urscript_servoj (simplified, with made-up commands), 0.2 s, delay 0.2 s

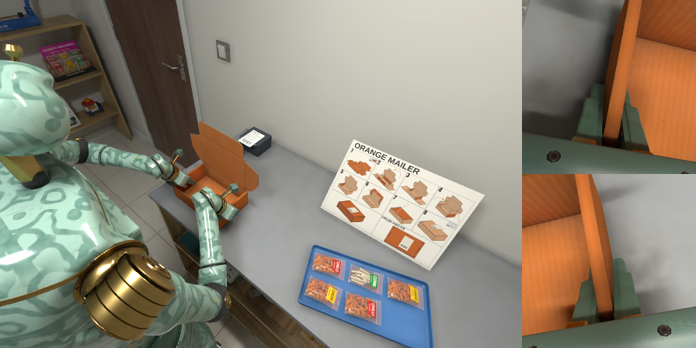R joints 25 6 -45 106 28 -110 81, 475 -49 849, 56 -1 -83, -1 -100 0, 9. L joints 45 47 -70 117 45 -87 95, 475 200 848, 57 -1 -82, -1 -100 0, 11. Torso joints 345. Base. Camera 62 -488 1657, 56 43 -71, 62 -78 2
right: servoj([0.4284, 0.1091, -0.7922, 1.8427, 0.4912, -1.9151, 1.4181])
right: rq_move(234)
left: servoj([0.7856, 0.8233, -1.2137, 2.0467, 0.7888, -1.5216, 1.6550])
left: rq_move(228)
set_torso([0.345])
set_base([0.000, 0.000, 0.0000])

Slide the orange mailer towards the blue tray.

right: servoj([0.4266, 0.1216, -0.8030, 1.8545, 0.4773, -1.8919, 1.4172])
right: rq_move(254)
left: servoj([0.8287, 0.8364, -1.2140, 2.0869, 0.8816, -1.5856, 1.6767])
left: rq_move(184)
set_base([0.000, 0.000, -0.0002])
